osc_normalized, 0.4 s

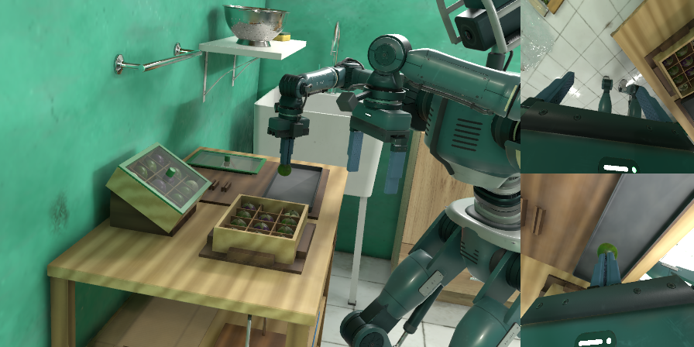R 335 -393 868, -1 -1 -100, -98 -19 1, 2. L 476 223 1030, 0 0 -100, 0 -100 0, 110. Base. Camera 1053 1034 1318, -39 -87 -30, -92 38 9

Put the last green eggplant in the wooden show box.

[0.321, 0.511, 0.059, 0.000, 0.000, 0.000, 1.00, 0.000, 0.000, 0.000, 0.000, 0.000, 0.000, -1.00, 0.000, 0.000, 0.000]
